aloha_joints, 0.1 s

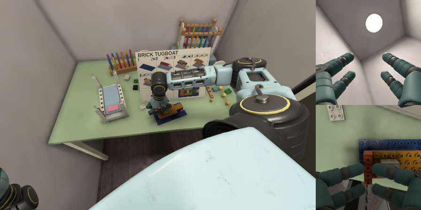R joints 51 62 -77 118 64 -79 158, 381 -233 81, 0 0 -100, -21 -98 0, 10, tips 19 -13 109, 19 13 109, -19 13 109, -19 -13 109. L joints -28 5 7 137 -9 64 98, 294 214 490, 14 -27 95, -2 -96 -27, 46, tips 19 31 131, 19 -32 131, -19 -31 131, -19 31 131. Torso joints 732. Base. Head -34 57. Camera 108 -40 659, 44 -31 -84, -57 -82 0
[-0.490, 0.088, 0.125, 2.386, -0.165, 1.122, 1.718, 0.41, 0.019, 0.031, 0.131, 0.019, -0.032, 0.131, -0.019, -0.031, 0.131, -0.019, 0.031, 0.131, 0.892, 1.080, -1.342, 2.053, 1.116, -1.385, 2.763, 0.09, 0.019, -0.013, 0.109, 0.019, 0.013, 0.109, -0.019, 0.013, 0.109, -0.019, -0.013, 0.109, 0.732, 0.000, 0.000, 0.000, -0.602, 1.000]

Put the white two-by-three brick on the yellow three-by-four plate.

[-0.491, 0.088, 0.126, 2.386, -0.165, 1.122, 1.718, 0.42, 0.019, 0.032, 0.130, 0.019, -0.032, 0.131, -0.019, -0.032, 0.131, -0.019, 0.031, 0.132, 0.937, 1.108, -1.305, 2.111, 1.176, -1.449, 2.773, 0.17, 0.019, -0.018, 0.109, 0.019, 0.018, 0.109, -0.019, 0.018, 0.109, -0.019, -0.017, 0.109, 0.732, 0.000, 0.000, 0.000, -0.601, 1.000]
